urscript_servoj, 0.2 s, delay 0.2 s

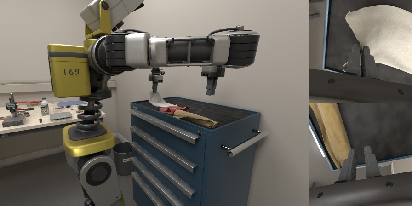R joints 90 45 -78 92 -87 100 -43, 479 -212 527, 0 6 -100, 100 2 0, 16. L joints 107 45 -111 92 -82 86 -133, 484 261 482, -1 11 -99, 6 -99 -11, 5. Torso joints 481. Base. Camera -117 -626 614, 55 81 -20, 83 -56 0
servoj([1.5737, 0.7830, -1.3595, 1.6126, -1.5183, 1.7417, -0.7500]) # right
rq_move(218) # right
servoj([1.8725, 0.7874, -1.9364, 1.5970, -1.4312, 1.5033, -2.3157]) # left
rq_move(243) # left
set_torso([0.481])
set_base([0.000, 0.000, 0.0000])

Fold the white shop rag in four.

servoj([1.8901, 0.6804, -1.9317, 1.5830, -1.4343, 1.5613, -2.2308]) # left
rq_move(245) # left
set_base([0.000, 0.000, 0.0004])
